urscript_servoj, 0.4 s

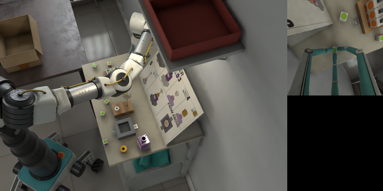R joints 62 30 -51 47 -124 89 108, 686 -281 31, 0 0 -100, 15 99 0, 14, tips 0 -13 198, 13 6 198, -12 5 199. Torso joints 407. Camera -162 -789 1389, 42 24 -87, 48 -88 -1
servoj([1.0833, 0.5211, -0.8859, 0.8235, -2.1652, 1.5531, 1.8775])
rq_move(234)
set_thumb([0.000, -0.013, 0.198])
set_index([0.013, 0.006, 0.198])
set_middle([-0.012, 0.005, 0.199])
set_torso([0.407])

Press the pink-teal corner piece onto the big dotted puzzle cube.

servoj([1.0764, 0.5524, -0.8890, 0.8982, -2.1563, 1.5637, 1.8700])
rq_move(255)
set_thumb([0.000, -0.010, 0.197])
set_index([0.005, 0.003, 0.196])
set_middle([-0.003, 0.002, 0.196])
